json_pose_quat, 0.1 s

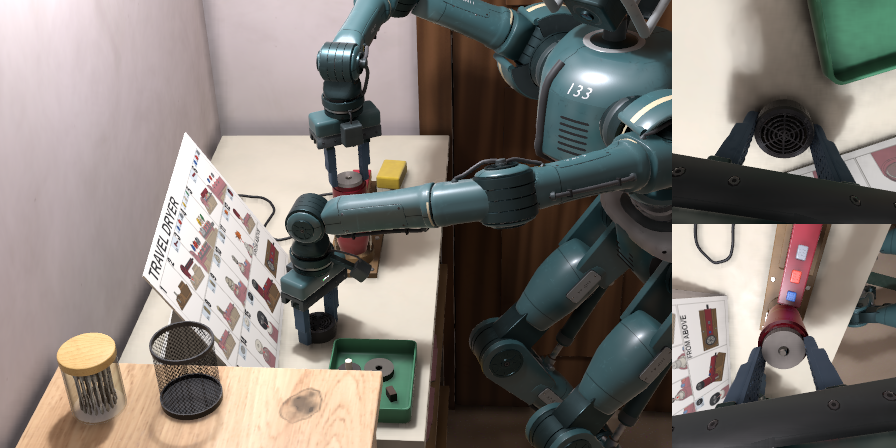R 499 -29 180, 0 -1 -100, -100 -3 0, 44. L 614 140 13, 1 -1 -100, 82 57 0, 57. Base. Camera 914 1492 1077, -21 -82 -53, -96 29 -7
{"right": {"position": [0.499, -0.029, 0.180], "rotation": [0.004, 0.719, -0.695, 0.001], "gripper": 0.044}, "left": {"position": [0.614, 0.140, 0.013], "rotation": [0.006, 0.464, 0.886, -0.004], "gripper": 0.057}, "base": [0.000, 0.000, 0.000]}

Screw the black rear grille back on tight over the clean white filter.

{"right": {"gripper": 0.060}, "left": {"position": [0.614, 0.140, 0.040], "gripper": 0.048}}
